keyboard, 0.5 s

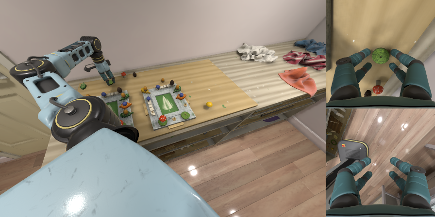R 461 373 -183, 0 100 0, 82 0 -58, 40, tips 18 -28 131, 19 28 131, -19 28 131, -19 -28 131. L -355 461 576, 0 100 0, -65 0 76, 42, tips 18 29 131, 19 -29 131, -19 -29 131, -19 29 131. Base. Head 46 53. Camera 1344, 0 80 60, 100 0 0

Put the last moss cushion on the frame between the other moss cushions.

L> a1 f5 s1 x13 thumb 0 -12 0 index 0 12 0 middle 0 12 0 ring 0 -11 0
